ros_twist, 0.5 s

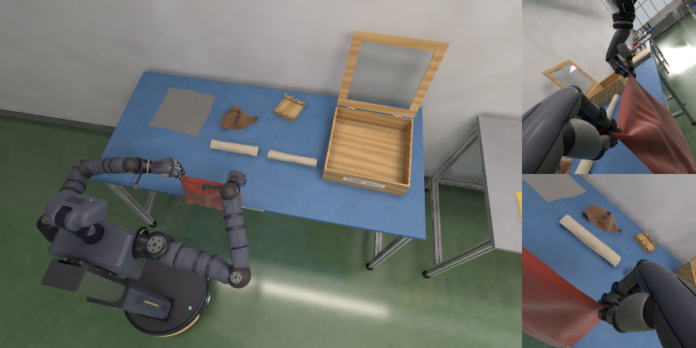R 418 -431 1024, 7 5 -100, 100 6 7, 0, tips 14 41 125, 22 49 125, 4 48 126, -12 47 122, -28 49 109. L 418 -179 1022, 13 -56 -82, -19 80 -57, 0, tips 12 -42 124, 22 -49 125, 3 -50 126, -13 -47 121, -28 -49 109. Base. Camera -179 -724 2341, 45 12 -88, 20 -98 -4

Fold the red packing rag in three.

right_twist: {linear: {x: 0.095, y: -0.004, z: -0.045}, angular: {x: 0.01, y: 0.10, z: 0.00}}
right_gripper: {position: 0.000}
right_thumb: {thumb_x: 0.000, thumb_y: 0.000, thumb_z: 0.000}
right_index: {index_x: 0.000, index_y: 0.000, index_z: 0.000}
right_middle: {middle_x: 0.000, middle_y: 0.000, middle_z: 0.000}
right_ring: {ring_x: 0.000, ring_y: 0.000, ring_z: 0.000}
right_little: {little_x: 0.000, little_y: 0.000, little_z: 0.000}
left_twist: {linear: {x: 0.095, y: 0.001, z: -0.041}, angular: {x: -0.01, y: -0.01, z: 0.02}}
left_gripper: {position: 0.000}
left_thumb: {thumb_x: 0.000, thumb_y: 0.000, thumb_z: 0.000}
left_index: {index_x: 0.000, index_y: 0.000, index_z: 0.000}
left_middle: {middle_x: 0.000, middle_y: 0.000, middle_z: 0.000}
left_ring: {ring_x: 0.000, ring_y: 0.000, ring_z: 0.000}
left_little: {little_x: 0.000, little_y: 0.000, little_z: 0.000}
cmd_vel: {linear: {x: 0.000, y: 0.000}, angular: {z: 0.000}}
